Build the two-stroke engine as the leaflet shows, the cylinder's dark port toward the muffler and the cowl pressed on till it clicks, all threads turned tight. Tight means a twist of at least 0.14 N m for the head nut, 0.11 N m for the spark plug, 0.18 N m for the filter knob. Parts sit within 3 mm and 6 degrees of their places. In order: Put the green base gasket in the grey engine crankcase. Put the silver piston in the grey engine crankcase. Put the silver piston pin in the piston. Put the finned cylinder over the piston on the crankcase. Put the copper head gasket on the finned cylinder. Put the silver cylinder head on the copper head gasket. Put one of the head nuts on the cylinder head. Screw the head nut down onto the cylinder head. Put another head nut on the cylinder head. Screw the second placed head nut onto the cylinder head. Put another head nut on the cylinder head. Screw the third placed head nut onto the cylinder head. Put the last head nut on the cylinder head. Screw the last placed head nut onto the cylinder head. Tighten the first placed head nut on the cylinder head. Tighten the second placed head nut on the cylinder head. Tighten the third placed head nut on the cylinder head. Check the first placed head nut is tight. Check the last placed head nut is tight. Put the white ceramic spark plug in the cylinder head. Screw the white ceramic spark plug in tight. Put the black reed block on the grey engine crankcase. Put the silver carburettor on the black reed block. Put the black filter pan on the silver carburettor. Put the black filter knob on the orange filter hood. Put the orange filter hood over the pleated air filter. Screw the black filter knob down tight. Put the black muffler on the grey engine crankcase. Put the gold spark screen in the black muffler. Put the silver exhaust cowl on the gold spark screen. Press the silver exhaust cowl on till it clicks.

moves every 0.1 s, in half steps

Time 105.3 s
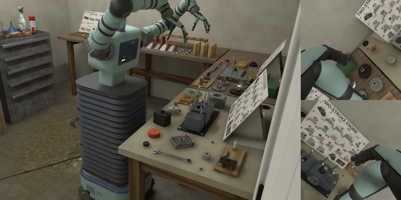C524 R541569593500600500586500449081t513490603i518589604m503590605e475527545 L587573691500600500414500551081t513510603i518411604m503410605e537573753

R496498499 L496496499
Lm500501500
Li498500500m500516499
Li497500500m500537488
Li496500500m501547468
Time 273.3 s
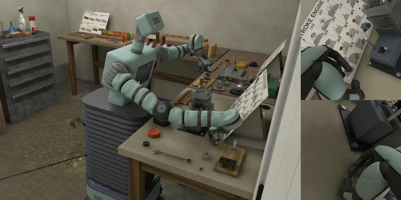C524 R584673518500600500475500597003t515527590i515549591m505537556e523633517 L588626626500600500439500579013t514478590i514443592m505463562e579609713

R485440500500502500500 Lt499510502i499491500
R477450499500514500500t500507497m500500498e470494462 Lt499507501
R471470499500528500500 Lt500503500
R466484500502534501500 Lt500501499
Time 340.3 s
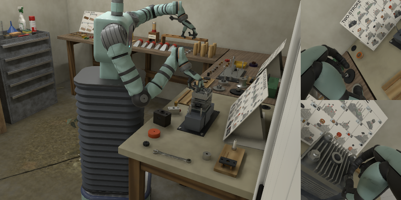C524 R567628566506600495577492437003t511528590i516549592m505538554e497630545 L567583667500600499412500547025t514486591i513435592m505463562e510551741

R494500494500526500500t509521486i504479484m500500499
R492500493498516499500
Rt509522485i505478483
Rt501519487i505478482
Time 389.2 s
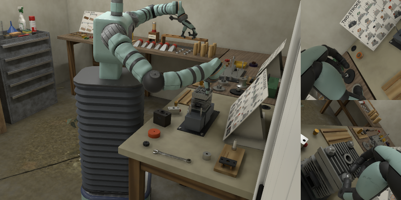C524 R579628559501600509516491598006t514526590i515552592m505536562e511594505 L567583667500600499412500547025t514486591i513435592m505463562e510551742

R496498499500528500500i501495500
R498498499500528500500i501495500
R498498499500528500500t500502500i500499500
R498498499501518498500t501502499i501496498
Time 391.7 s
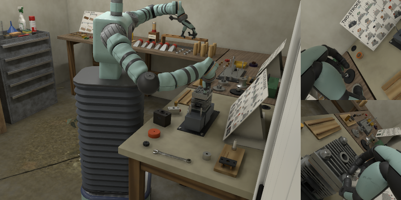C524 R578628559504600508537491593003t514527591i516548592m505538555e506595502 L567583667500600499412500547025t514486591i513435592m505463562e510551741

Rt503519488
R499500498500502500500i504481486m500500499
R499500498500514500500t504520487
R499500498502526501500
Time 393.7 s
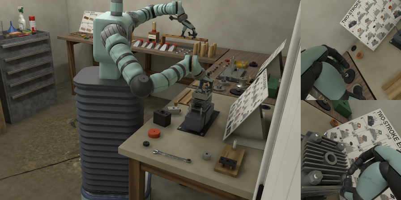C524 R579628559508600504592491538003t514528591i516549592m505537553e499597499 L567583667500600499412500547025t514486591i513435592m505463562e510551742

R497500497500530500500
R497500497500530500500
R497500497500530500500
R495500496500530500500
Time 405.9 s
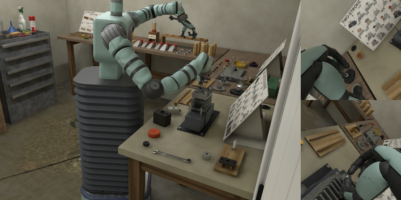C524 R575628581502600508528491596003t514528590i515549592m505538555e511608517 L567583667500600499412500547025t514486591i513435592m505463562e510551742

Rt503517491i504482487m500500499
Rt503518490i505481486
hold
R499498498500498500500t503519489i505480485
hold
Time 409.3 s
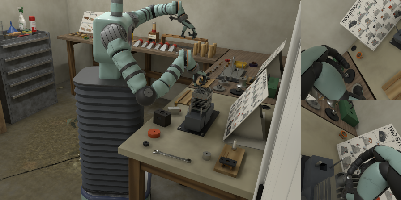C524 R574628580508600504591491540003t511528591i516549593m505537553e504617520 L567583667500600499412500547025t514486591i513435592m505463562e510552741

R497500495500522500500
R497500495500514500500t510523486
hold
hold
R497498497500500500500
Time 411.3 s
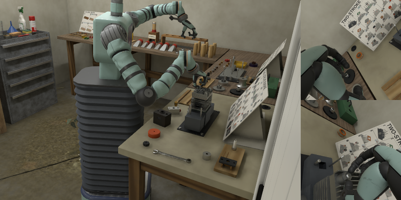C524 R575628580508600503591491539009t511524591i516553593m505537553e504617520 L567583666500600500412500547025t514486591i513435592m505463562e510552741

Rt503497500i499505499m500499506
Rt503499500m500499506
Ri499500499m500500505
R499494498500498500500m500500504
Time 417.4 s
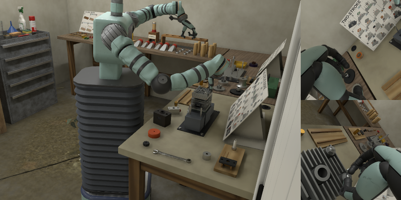C524 R587628574501600508513491599003t514528591i516549592m506537553e520603522 L567583667500600499412500547025t514486591i513435592m505463562e510552742

R499500498500512500500
R499500498500524500500
R497500497501528498500
R497500497502528499500
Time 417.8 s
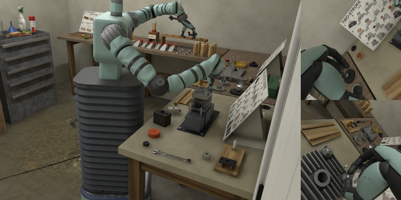C524 R586628574503600508529492595002t513528591i516549592m506537553e517605520 L567583667500600499412500547025t514486591i513435592m505463562e510552742

R499500498502528501500
R499500496500528500500
R499500496500528500500
R499500496500530500500
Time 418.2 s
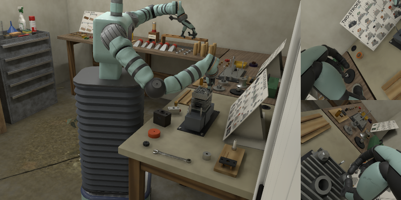C524 R586628574504600507548492587002t512528591i516549592m506537553e514607518 L567583667500600499412500547025t514486591i513435592m505463562e510552741

R499500496500530500500
R499500496502528501500
R497500495502528501500e487516502
R497500495501530498500
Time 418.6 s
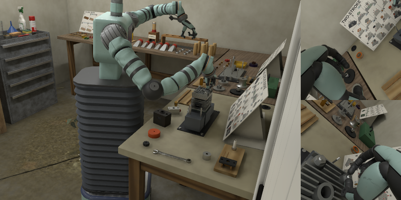C524 R586628574506600507566491575002t512528591i516549592m506537553e511609517 L567583667500600499412500547025t514486591i513435592m505463562e510552741

R499500496501530498500
R499500496500528500500t508522484m500501499
R499500496502518501500
hold
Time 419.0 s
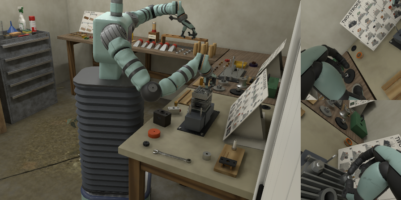C524 R586628574507600506576491564003t510528591i516549592m506538552e509611517 L567583667500600499412500547025t514486591i513435592m505463562e510552741

R499500496500502500500
hold
R499498498500500500500
hold
hold
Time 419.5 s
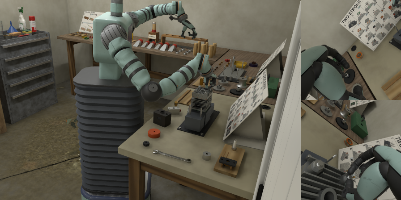C524 R586628574507600505576491565003t511528591i516549592m506538552e510611517 L567583667500600499412500547025t514486591i513435592m505463562e510552741

hold
R498498499500500500500
hold
Rt510523483
hold
Rt509523485i504479484
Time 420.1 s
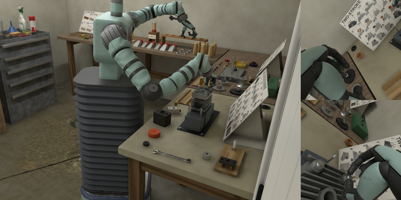C524 R586628574507600505575492565003t511528591i516549592m506538552e510610517 L567583667500600500412500547025t514486591i513435592m505463562e510552741

R499498498500500500500t505512494i501489494
R499500496500498500500t500499500i500499500
R500500494501496498500i500501500
R500500494501494498500t500498500i500502500
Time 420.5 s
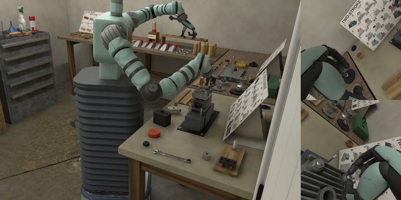C524 R587628574507600506573491567004t511527591i515550593m506538552e510610517 L567583667500600499412500547025t514486591i513435592m505463562e510552741

R499500496500494500500t500497500i500503500
R499498498500494500500t500496500i500504500
Rt502495500i500507499m500499504
Rm500498506
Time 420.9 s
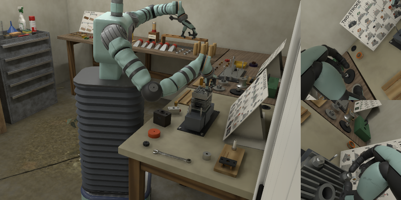C524 R587629574507600506571491570011t511523591i515555592m506538554e510610517 L567583667500600500412500547025t514486591i513435592m505463562e510552741

Rt503499500i499503499m500499507
Ri499500500m500500506
Rm500500504
hold
hold
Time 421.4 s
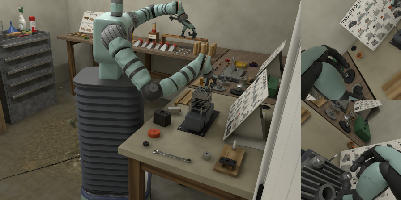C524 R587629574507600506571491570012t514522591i514557592m506537562e510610517 L567583667500600500412500547025t514486591i513435592m505463562e510552741

R496498501m500500501
hold
hold
R496494499500498500500
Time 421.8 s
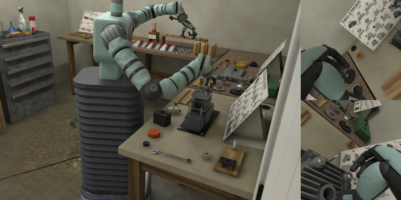C524 R586629574507600506571491570011t514523591i514557592m506537562e510610517 L567583667500600499412500547025t514486591i513435592m505463562e510552741

R483480493500494500500
R467466486500490500500
R445474475502482501500
R426490467502474501500
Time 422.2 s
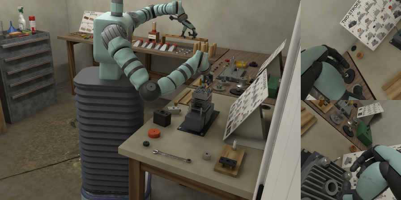C524 R580624571506600507565491575012t514523591i514557592m506537562e506608511 L567583667500600499412500547025t514486591i513435592m505463562e510552742

R426498467500474500500e451500462
R437506472499478502500
R463518484499486502500
R485526493499494502500
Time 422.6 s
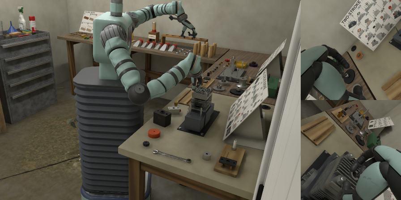C524 R567626565506600507552491585012t514523591i514557592m506537562e497608505 L567582667500600500412500547025t514486591i513435592m505463562e510552741

R494518498
hold
hold
hold
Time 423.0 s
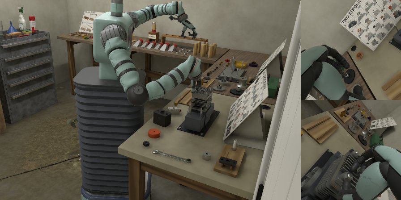C524 R566629565505600507552491585012t514523591i514557592m506537562e495609505 L567583667500600500412500547025t514486591i513435592m505463562e510552741

R498496499500492500500t501505500i501495500
R499496502500486500500
Ri501495500
Ri500495500
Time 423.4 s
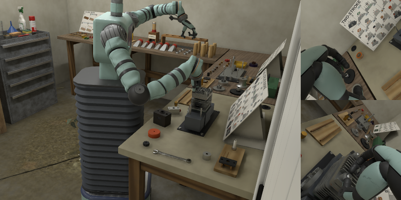C524 R567628565504600508546491588005t515527591i515552592m506537562e497609505 L567583667500600500412500547025t514486591i513435592m505463562e510552741

Ri500495500
Rt500496500i501495500
Rt500502498i501496497
Rt501511493i503488491m500500498
Rt502517491i503484488m500500497
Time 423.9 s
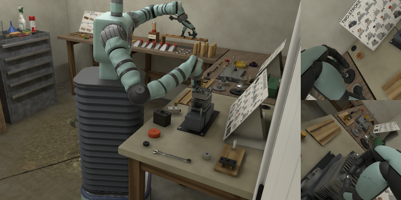C524 R567628566504600508546491588003t515527590i515548591m506537562e497609505 L567583667500600499412500547025t514486591i513435592m505463562e510552742

Ri504485490
Rt502517491i504483489m500500497
Rt502518490m500500497
Ri504482488
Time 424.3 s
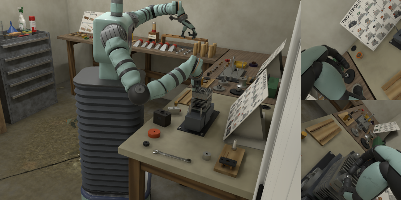C524 R567628565504600507546491588003t515527590i515549592m506537558e497609505 L567583667500600499412500547025t514486591i513435592m505463562e510552742

Rt502519489i504481487m500500497
hold
Rt502520488i504481486m500500498
R497500497t502520487i504480485m500501498
hold
Rt503521486i505479483
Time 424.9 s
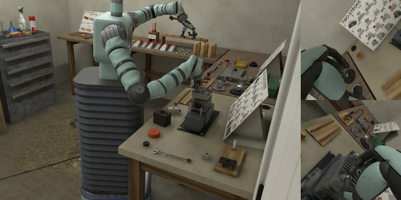C524 R567628565504600507547491588003t515528590i515549592m506538554e497609505 L567583667500600499412500547025t514486591i513435592m505463562e510552741

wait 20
Rt503522485m500500499
hold
hold
R499500498502514501500
R497500497502528501500
R497500497501532498500
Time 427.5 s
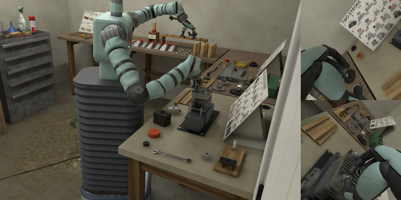C524 R567628565504600508555491583003t514528591i515549592m506538553e495609505 L567583667500600499412500547025t514486591i513435592m505463562e510552741

R499500498500532500500e486514506
R499500498500532500500
R499500496500532500500
R497500495500532500500
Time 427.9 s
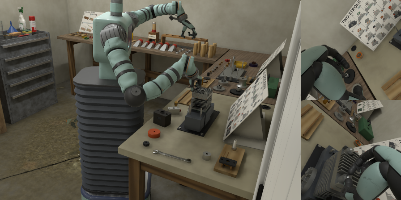C524 R567628566506600506573491567003t512528590i515549592m506538553e493611505 L567583667500600499412500547025t514486591i513435592m505463562e510552741

R497500495501532498500
R497500495500532500500
R497500495500532500500
R497500495500532500500
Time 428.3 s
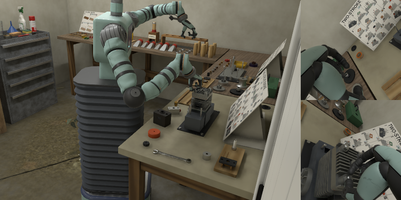C524 R566628566508600504587491548003t511528590i516549592m506538553e492613507 L567583667500600499412500547025t514486591i513435592m505463562e510552741

R498500493500530500500e499518516
R498500493501520498500
hold
hold
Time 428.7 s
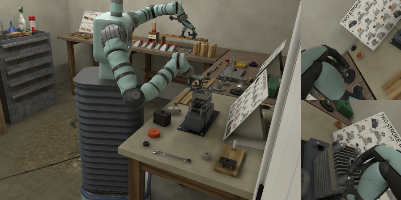C524 R566628566509600503593491536003t509528590i516549592m506538553e491616509 L567583667500600499412500547025t514486591i513435592m505463562e510552741

hold
R497498495500500500500t510522485
hold
hold
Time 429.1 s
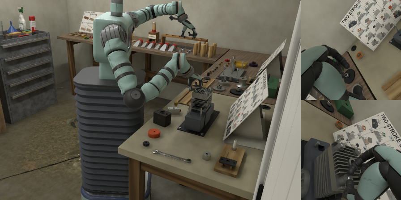C524 R566628566508600503593491536003t509528590i516549592m506538553e492616509 L567583667500600499412500547025t514486591i513435592m505463562e510552741

hold
R497500495500498500500t507515492i503486491
R498500493500494500500t501503499i500497499
R499500491500492500500t500499500i500501500
R499500491500494500500t500498500
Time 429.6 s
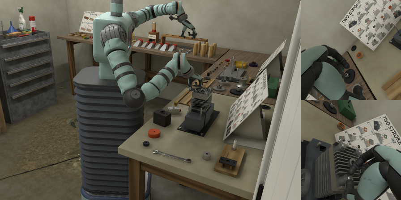C524 R566628566508600503591491540003t510528590i515550593m506538553e492615508 L567583667500600499412500547025t514486591i513435592m505463562e510552741

R500500494502494501500t500497500i501502500
Rt500496500i500502500
R496498499500498500500t501494500i499507499m500499503
Rt503496500i499507499m500499506
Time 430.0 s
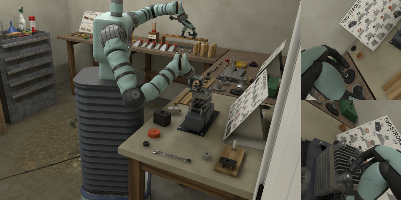C524 R566629565508600504590491543009t510524590i515553593m506537553e491615508 L567583666500600500412500547025t514486591i513435592m505463562e510552741

Rt504498500i499505499m500499506
Rt503500500i499501499m500500505
R500494500i500499500m500500504
R500484500t501501500
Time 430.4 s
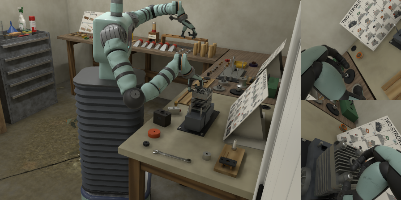C524 R566628565508600504590492543012t513522590i514557591m506536560e492614508 L567583667500600500412500547025t514486591i513435592m505463562e510552741

R498474499i500499500
R498474499
R498482499
R498490499
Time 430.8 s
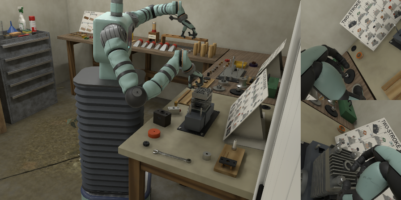C524 R567624565508600504590492543011t514523590i514556591m506536562e494612506 L567583667500600500412500547025t514486591i513435592m505463562e510552741

hold
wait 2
Rt501498504i500503505m499500504
Rt501489511i500513512m499501518
Rt500477514i501525513m498519536
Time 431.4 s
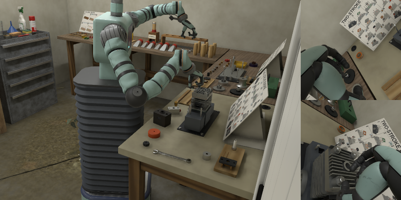C524 R567624565508600504590492543016t515520595i514561597m505536568e494612506 L567583667500600500412500547025t514486591i513435592m505463562e510552741

Rt501473510i502525508m498547538
Rt499478503i504519501m499546525
Rt498488499m500536508
Rt498494498m500517500
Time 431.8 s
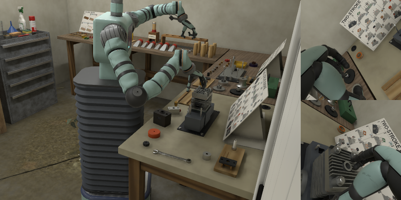C524 R567624565508600504590492543080t514492604i517588605m503582606e494612506 L567583667500600500412500547025t514486591i513435592m505463562e510552741

Rm500508499
R499496496500502500500t499505501i500497501m500497500
R513486472500512500500t500511501i500492501m500490500
R529480446499522502500t500516501i500488501m500488500
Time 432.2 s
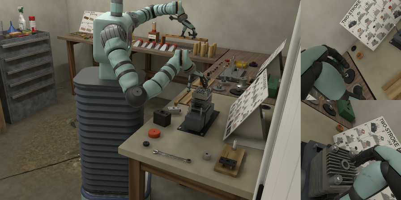C524 R568623562508600504591492540078t513495604i518585605m503584606e494611505 L567583667500600499412500547025t514486591i513435592m505463562e510552741

R542492425499530502500t500513500i500488500m500489500
R547508414499534502500t500511500i500490500m500488500e499498498
R548520410499536504500t500512500i500489500m500488500
R550526413499538504500t500514500i500489500m500488500
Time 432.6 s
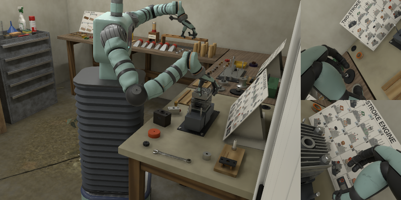C524 R578624544505600502599495516047t513510605i518571606m503569606e494609504 L567583667500600500412500547025t514486591i513435592m505463562e510552741

R550528413498538501500t500512500i500489500m500488500
R548530412498538501500t500503500i500492500m500494500
R548530412499538502500t500503500i500494500m500494500
R550530413499538502500t500503499i500496499m500498499
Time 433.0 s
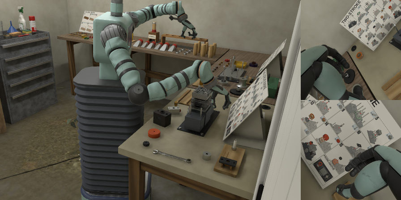C524 R590631525503600501599497487027t513520605i518559606m503559606e497608505 L567583667500600500412500547025t514486591i513435592m505463562e510552741

R547540416498536501500t501516496i500490497m500494498
R542550423498532501500t500501500i500498500m500499500
R536556436498528501500t501509497i500493498m500496499
R531558445498524501500t499493502i500504502m500501501
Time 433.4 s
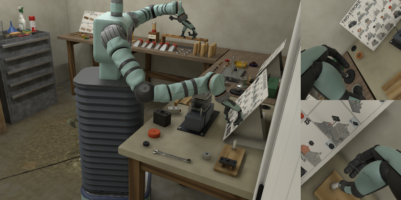C524 R599642508500600501593500463015t513527603i518554604m503555605e504608509 L567583667500600500412500547025t514486591i513435592m505463562e510552741

R523548459498518499500i500503501
R515532471499514498500m500502501
R507516485
R499504496498502499500t500499500
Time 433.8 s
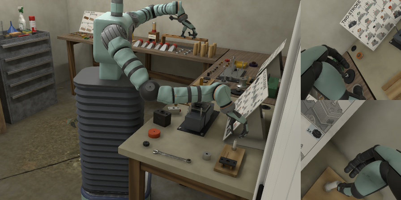C524 R604650501500600501589500454022t512522605i518556606m503556605e508607512 L567583667500600500412500547025t514486591i513435592m505463562e510552742

hold
hold
R498518499
R498540499
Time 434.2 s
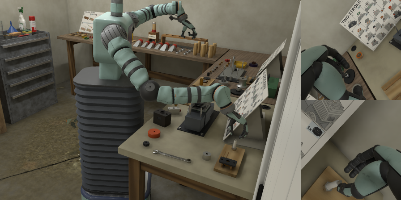C524 R603652500500600500589500454022t512522605i518556606m503556605e508608513 L567583667500600500412500547025t514486591i513435592m505463562e510552742

R498542499
R498532499
R498516501
hold
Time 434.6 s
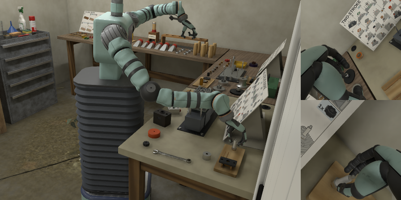C524 R603660500500600500589500454022t512522605i518556606m503556605e509609515 L567583667500600500412500547025t514486591i513435592m505463562e510552742

hold
hold
hold
R498496499500498500500t500503500i500496500m500497500
Rt500506500i500494500m500495500
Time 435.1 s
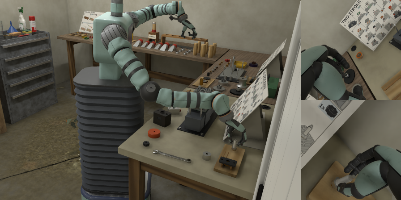C524 R603660500500600500589500454019t512523605i518555606m503555606e509609514 L567583667500600500412500547025t514486591i513435592m505463562e510552742

Ri500494500m500494500
Rt500505500i500494500m500494500
Rt500505500i500494500m500494500
Rt500505500i500494500m500494500
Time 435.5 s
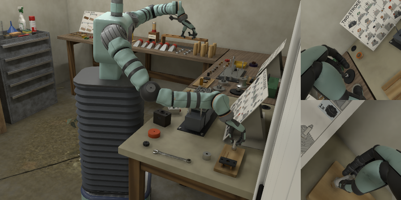C524 R603660500500600500589500454007t513528605i518548606m503548606e509609514 L567583667500600500412500547025t514486591i513435592m505463562e510552742

Rt500501500i500493500m500494500
R498498499500502500500t500504499i500496499m500499499
Rt501510497i499495497m500498498
Rt502515494i499494496m501498497
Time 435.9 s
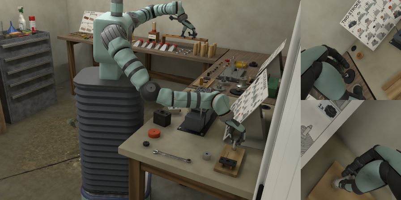C524 R603660500500600500589500454005t513529605i518546606m503547606e509609515 L567583667500600500412500547025t514486591i513435592m505463562e510552742

Ri499493497m501496498
Rt501513495i499491497m501495498
R498490501t501512496m500494498
R498462501
